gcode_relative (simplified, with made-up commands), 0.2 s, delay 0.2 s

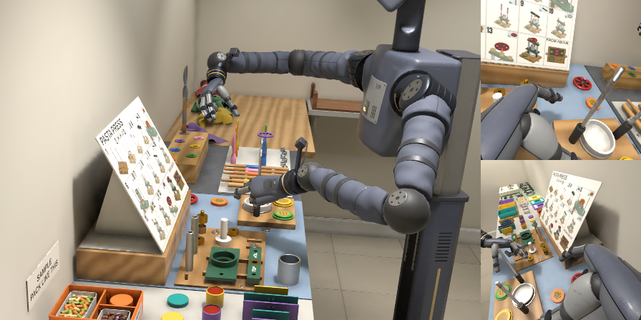R 502 -244 1057, -43 53 -73, 78 62 0, 89, tips 15 -5 124, 24 99 125, 6 99 125, -9 40 66, -21 39 59. L 424 29 904, -3 -77 -64, -100 5 -1, 96, tips 15 11 123, 23 -100 126, 6 -106 125, -10 -41 66, -21 -39 60. Base. Camera 717 1595 1521, -14 -94 -31, -99 13 6

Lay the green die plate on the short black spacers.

T1 G91 G1 X0.0 Y0.0 Z0.0 A0.0 B0.0 C0.0 S88.6
T2 G91 G1 X15.9 Y31.8 Z2.9 A7.7 B-0.1 C0.1 S76.1
T2 M100 (thumb) 0.2 -2.5 0.0
T2 M100 (middle) 0.0 2.2 0.0
